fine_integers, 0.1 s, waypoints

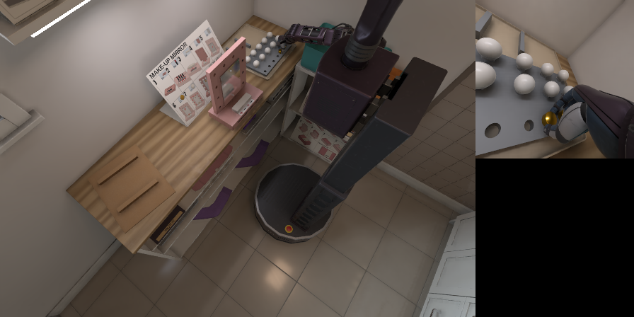R 509 -479 832, 0 0 -100, 81 -59 1, 9, tips 12 24 104, 15 56 105, 5 36 56, -8 33 51, -17 33 46. Base. Camera -31 551 1817, 29 -32 -90, -79 -62 -4
50933,-47943,83175,27967,14180,20,929,1163,2412,10377,1524,5560,10489,519,3641,5564,-818,3345,5068,-1734,3325,4572,0,0,0

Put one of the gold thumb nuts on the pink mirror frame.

50963,-47942,84390,27990,14128,71,0,1582,5097,9278,1729,3006,9375,517,3637,5471,-832,3361,5041,-1738,3325,4388,10,20,-3
